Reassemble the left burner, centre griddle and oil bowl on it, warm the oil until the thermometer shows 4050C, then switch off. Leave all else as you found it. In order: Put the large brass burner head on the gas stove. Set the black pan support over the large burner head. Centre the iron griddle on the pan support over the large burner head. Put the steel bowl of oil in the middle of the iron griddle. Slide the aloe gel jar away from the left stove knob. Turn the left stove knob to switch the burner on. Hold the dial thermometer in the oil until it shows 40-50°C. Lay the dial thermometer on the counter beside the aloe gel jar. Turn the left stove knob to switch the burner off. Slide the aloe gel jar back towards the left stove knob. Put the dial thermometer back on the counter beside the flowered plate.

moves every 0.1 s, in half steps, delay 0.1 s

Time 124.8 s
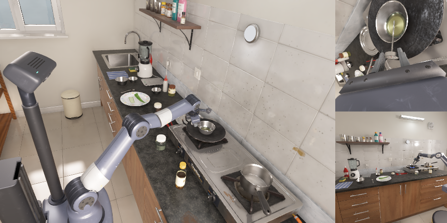C531 R555679520523585547522543412037e476636440

hold
hold
hold
hold
hold
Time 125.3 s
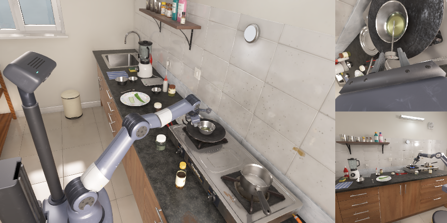C531 R555679520523585547522543412037e476636440

hold
hold
hold
hold
hold
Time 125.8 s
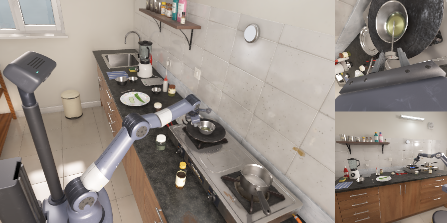C531 R555679520523585547522543412037e476636440

hold
hold
hold
hold
hold
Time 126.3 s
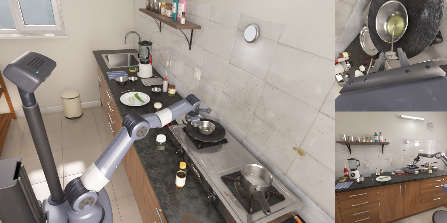C531 R555679520523585547522543412037e476636440

hold
hold
hold
hold
hold
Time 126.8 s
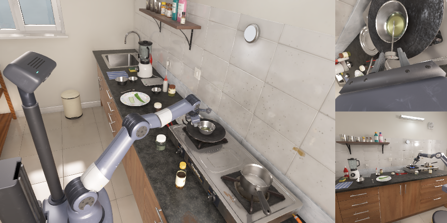C531 R555679520523585547522543412037e476636440

hold
hold
hold
hold
hold
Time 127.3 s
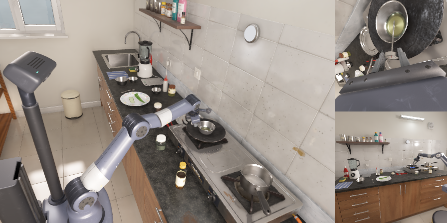C531 R555679520523585547522543412037e476636440

hold
hold
hold
hold
hold
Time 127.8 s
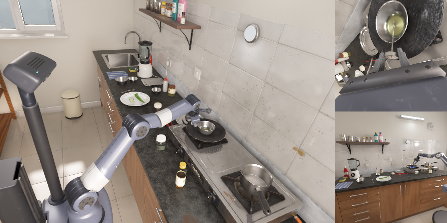C531 R555679520523585547522543412037e476636440

hold
hold
hold
hold
hold
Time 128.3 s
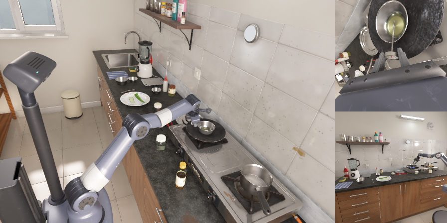C531 R555679520523585547522543412037e476636440

hold
hold
hold
hold
hold
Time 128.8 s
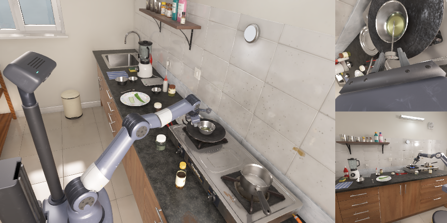C531 R555679520523585547522543412037e476636440

hold
hold
hold
hold
hold
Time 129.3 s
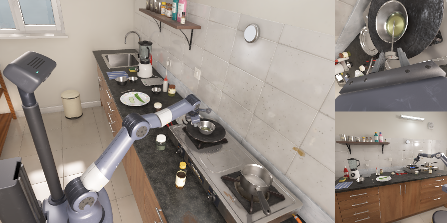C531 R555679520523585547522543412037e476636440

hold
hold
hold
hold
hold
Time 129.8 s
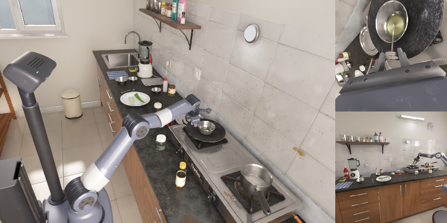C531 R555679520523585547522543412037e476636440

hold
hold
hold
hold
hold
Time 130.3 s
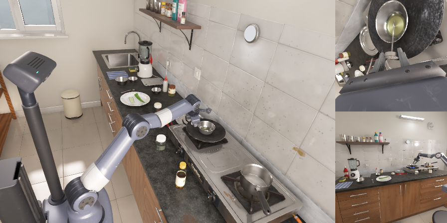C531 R555679520523585547522543412037e476636440

hold
hold
hold
hold
hold
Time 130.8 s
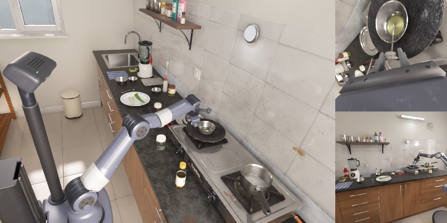C531 R555679520523585547522543412037e476636440

hold
hold
hold
hold
hold
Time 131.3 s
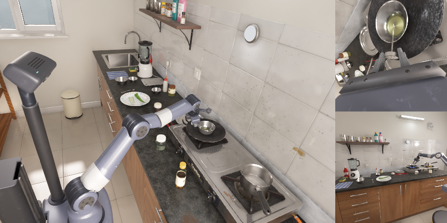C531 R555679520523585547522543412037e476636440

hold
hold
hold
hold
hold
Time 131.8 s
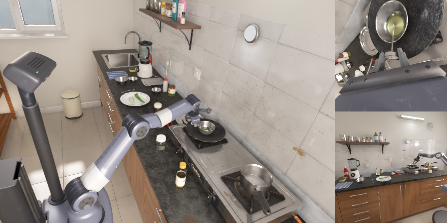C531 R555679520523585547522543412037e476636440

hold
hold
hold
hold
hold
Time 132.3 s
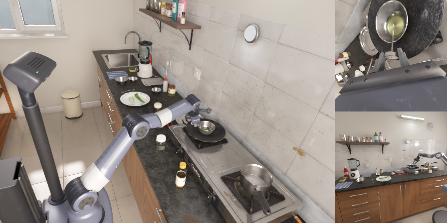C531 R555679520523585547522543412037e476636440

hold
hold
hold
hold
hold
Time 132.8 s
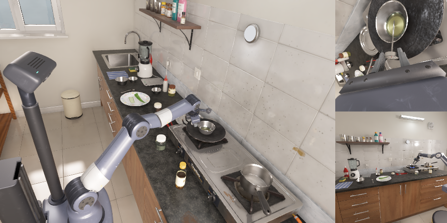C531 R555679520523585547522543412037e476636440

hold
hold
hold
hold
hold
